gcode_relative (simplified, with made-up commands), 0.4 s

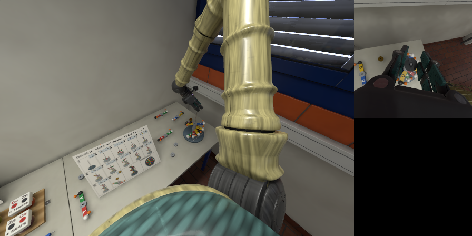R 518 -629 318, -32 -55 -77, -86 51 -1, 33. Base. Head -42 43. Camera 111 -56 841, 54 -49 -68, -67 -74 0

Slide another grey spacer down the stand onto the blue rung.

G91 G1 X-0.7 Y0.2 Z-19.2 A0.0 B0.0 C0.0 S0.2
